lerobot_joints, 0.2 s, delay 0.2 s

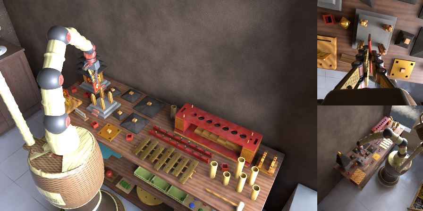R joints -16 18 28 86 0 47 15, 606 162 260, 0 0 -100, 1 -100 0, 4. Torso joints 244. Base. Camera -657 -854 1422, 68 29 -67, 37 -93 -2
{"j1.pos": -15.6, "j2.pos": 18.4, "j3.pos": 28.0, "j4.pos": 86.4, "j5.pos": -0.1, "j6.pos": 47.0, "j7.pos": 15.0, "grip.pos": 3, "t1.pos": 243.6, "forward.pos": 0.0, "left.pos": 0.0, "turn_left.pos": 0.0}

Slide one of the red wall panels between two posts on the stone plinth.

{"j1.pos": -10.4, "j2.pos": 17.8, "j3.pos": 29.1, "j4.pos": 87.8, "j5.pos": -0.3, "j6.pos": 44.9, "j7.pos": 22.3, "grip.pos": 0, "t1.pos": 243.6, "forward.pos": 0.0, "left.pos": 0.0, "turn_left.pos": 0.0}
